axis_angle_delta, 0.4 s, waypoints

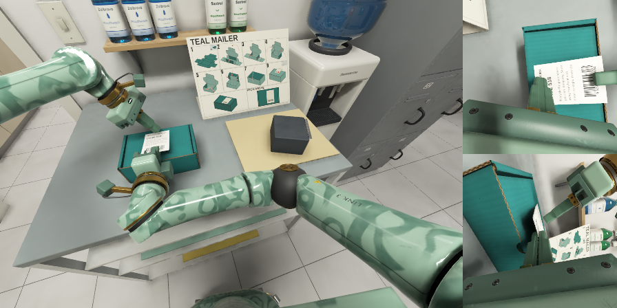R 524 157 102, 96 14 -22, 22 3 97, 0. L 622 173 106, 5 -44 -90, -98 17 -14, 0. Base. Head -8 50. Camera 193 -10 454, 64 -9 -77, -14 -99 0

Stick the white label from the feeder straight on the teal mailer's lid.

right position: 0.0 0.0 -0.2; rotation: -0.18 0.98 0.07 3.3; gripper: 0.1
left position: 0.1 0.0 -1.6
base: 0.0 0.0 0.0
head: 0.1 0.0
